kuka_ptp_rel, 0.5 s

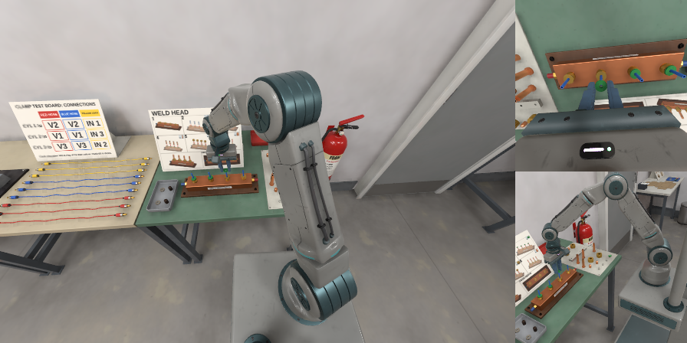R joints -24 30 10 100 -6 51 35, 500 266 116, 0 0 -100, -2 100 0, 21. Torso joints 497. Base. Head -2 50. Camera 1 147 678, 65 -3 -76, -4 -100 0

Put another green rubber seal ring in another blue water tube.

PTP_REL {A1 -0.05, A2 0.71, A3 -0.13, A4 0.54, A5 -0.16, A6 -1.24, A7 0.09}
GRIP(0.0)
